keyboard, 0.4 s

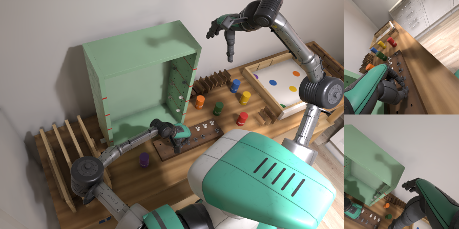R 208 568 673, 0 100 0, -46 0 89, 96, tips 15 -12 123, 21 106 124, 4 106 125, -13 107 122, -28 104 102. L 150 1075 601, 5 100 1, -86 5 -51, 1, tips 15 -35 124, 16 -59 126, 7 -44 69, -10 -42 61, -22 -40 56. Base. Camera 1126, 8 81 57, 99 -10 0

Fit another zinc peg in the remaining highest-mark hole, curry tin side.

L> r55 w2 k1 q3 l2 x1 thumb 2 1 1 little 1 0 -1
